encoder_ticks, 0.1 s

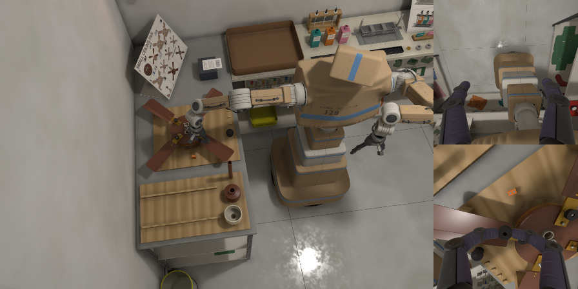R joints -29 132 -90 81 43 42 -114, 94 -731 119, 0 0 -100, -56 -83 0, 18, tips 0 -19 130, 0 15 130. L joints 115 9 -88 120 -84 23 -68, 282 92 152, 0 0 -100, 0 -100 0, 126, tips 0 75 146, 0 -74 147. Torso joints 454. Base. Camera 970 -628 1754, -46 -1 -89, 11 99 -7
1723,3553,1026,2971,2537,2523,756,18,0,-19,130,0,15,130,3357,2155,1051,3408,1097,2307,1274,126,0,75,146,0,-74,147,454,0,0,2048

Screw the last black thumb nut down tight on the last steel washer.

1781,3506,878,2948,2620,2515,573,3,0,-14,128,0,8,127,3357,2156,1051,3409,1097,2306,1274,126,0,75,146,0,-74,147,454,0,0,2048
